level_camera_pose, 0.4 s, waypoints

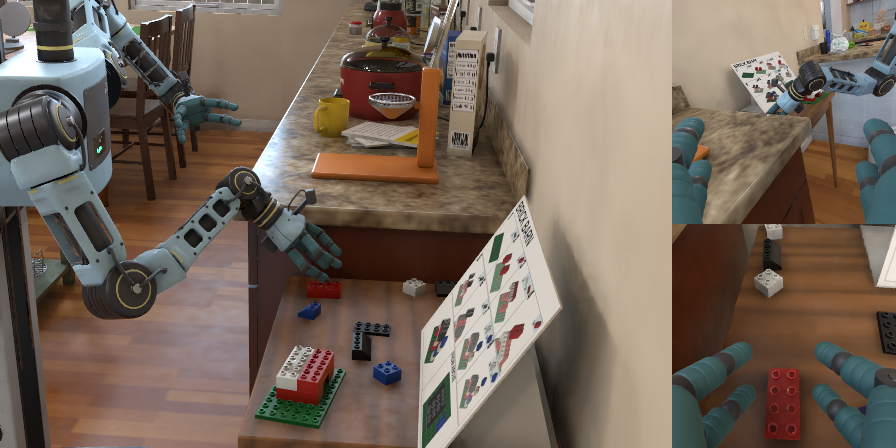R 3 615 1455, 77 64 0, 0 0 -100, 44, tips 18 -31 131, 19 30 131, -19 30 131, -19 -31 131. L -273 441 1822, 48 7 -87, -86 21 -46, 112, tips 19 66 131, 19 -66 131, -19 -66 131, -19 66 131. Base. Camera 682, 1 35 94, 100 -3 0
R501654614577564500500500400044t500500500i500500500m500500500r500500500 L432610705548507413414521454112t500500500i500500500m500500500r500500500 B500500500

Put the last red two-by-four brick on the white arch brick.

R500662614577564498497500400034t500508500i500495500m500495500r500508500 B500501500
